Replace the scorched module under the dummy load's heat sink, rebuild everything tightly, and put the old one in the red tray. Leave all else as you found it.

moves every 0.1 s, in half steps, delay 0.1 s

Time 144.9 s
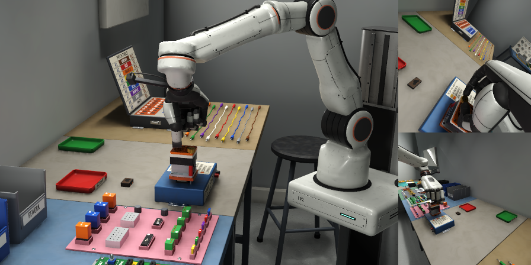C517 R485617612501600500501500600007t519546654i525586657m509563589r486559580l469559573e572533631

R502498504499398501500t504498500m500499512l500499506
R500498503499398501500t503505501i500497500m500500511r500499510l501498509
R500496503499400501500t502507500i501495500
R501496501497408503500t501506500
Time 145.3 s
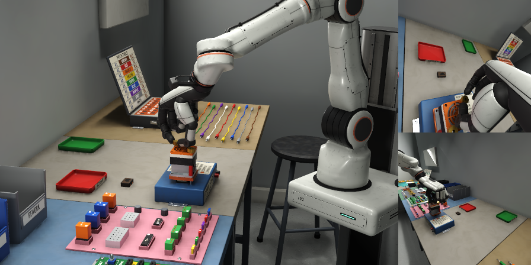C517 R484617613502600500432501573008t524546655i525589657m509561604r486557592l469556582e592525643

R501496501499444504500t500499500i500495500
R500496503499484504500t500497500i500499500
R501498501499508501500t501507496i502491496m500501498r500501498l500500499
R501500501499522501500t502520490i504482489m500500496r500500496l501500496
